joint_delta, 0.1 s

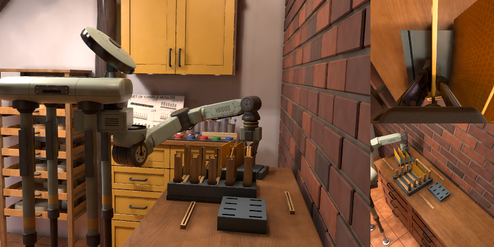R joints -58 106 75 94 73 101 -107, 730 73 54, 3 -1 -100, -92 40 -3, 2. Torso joints 612. Base. Camera 439 -1553 411, 1 99 -12, 100 0 2

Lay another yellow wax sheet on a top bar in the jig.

R500502499498499501501498 B500500500
